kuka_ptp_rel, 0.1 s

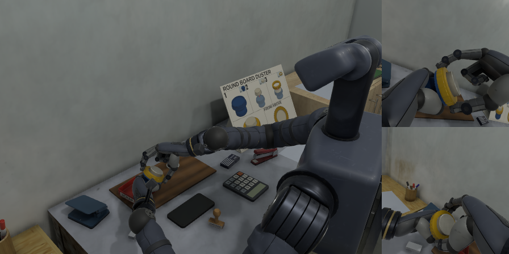R joints 50 25 -61 119 12 -71 74, 540 35 969, 32 42 -85, 92 9 39, 60, tips 9 9 124, 25 84 126, 8 85 125, -10 43 56, -22 42 51. L joints 19 21 -25 99 81 -39 25, 544 2 923, -9 -96 -26, -99 12 -11, 0, tips 16 -47 120, 24 -56 122, 5 -40 116, -10 -44 56, -22 -42 51. Torso joints 663. Camera -24 788 1678, 43 -75 -50, -86 -51 1

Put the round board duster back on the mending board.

R: PTP_REL {A1 -0.40, A2 -1.04, A3 0.52, A4 -0.09, A5 -0.73, A6 -2.27, A7 1.70}
R: GRIP(45.1)
L: PTP_REL {A1 -0.41, A2 -0.19, A3 0.10, A4 0.35, A5 -0.72, A6 0.73, A7 0.37}
